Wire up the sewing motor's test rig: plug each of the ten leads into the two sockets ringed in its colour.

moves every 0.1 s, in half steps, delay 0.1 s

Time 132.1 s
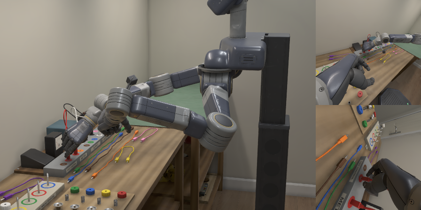C514 R411655689446581521467503406009t515530624i516563625m506544572r490540564l478540557e502602755 L469612622540570559583500444014t515473625i515433625m506457574r490460566l479461559e541603584

R502480502496500500500e498488502
R502490502498500500500i500499500l500500501
R500494502t500501500
hold
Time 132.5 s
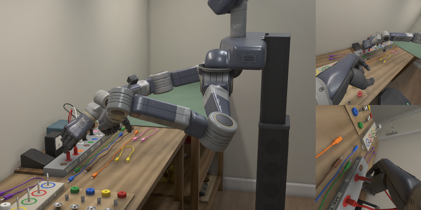C514 R411652689446582519467500406009t515529624i516564625m506543574r490540566l478540559e502600757 L469612622540570559583500444014t515473625i515433625m506457574r490460566l479461559e542603584

hold
Rt500504500i500497500
hold
Rt500504500i500496500
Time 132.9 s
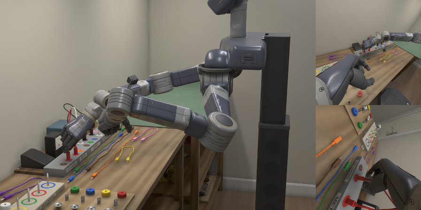C514 R410651689446582519467500406007t515531624i516563625m506543574r490540566l478540559e502600757 L469612622540570559583500444014t515473625i515433625m506457574r490460566l479461559e542603584

Rt499504500i500496500
Rt499504500i500496500
Rt500504500i501496500
Rt500501500i500496500
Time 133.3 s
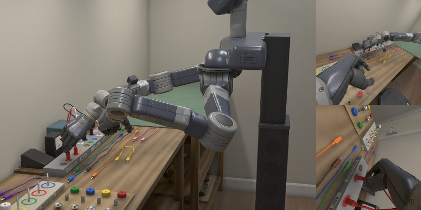C514 R410651689446582519467500406000t515535624i516558625m506543574r490540566l478540559e502600757 L469612622540570559583500444014t515473625i515433625m506457574r490460566l479461559e542603584

Rt500499500i500496500
Rt500502500i500499500
Rt501510497i501494497m500500499r500501499
Rt502513496i502492496m500500497r500500497l501500497
